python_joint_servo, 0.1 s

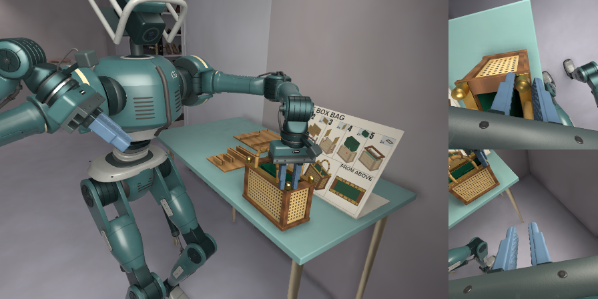R joints 6 78 34 132 -71 83 0, 353 -276 1118, 50 50 -71, 71 -70 1, 17. L joints 90 21 -89 77 -90 92 12, 531 87 934, -1 1 -100, -69 -72 0, 25. Torso joints 357. Base. Camera 809 -547 1321, -57 72 -40, 78 63 2
right.servo_j([0.107, 1.356, 0.589, 2.309, -1.240, 1.445, -0.002])
right.gripper.move(0.017)
left.servo_j([1.580, 0.368, -1.551, 1.339, -1.567, 1.603, 0.203])
left.gripper.move(0.025)
torso.move(0.357)
base.move(0.000, 0.000, 0.000)

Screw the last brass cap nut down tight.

right.servo_j([0.108, 1.359, 0.588, 2.308, -1.238, 1.444, -0.002])
left.servo_j([1.588, 0.368, -1.563, 1.337, -1.555, 1.596, 0.724])
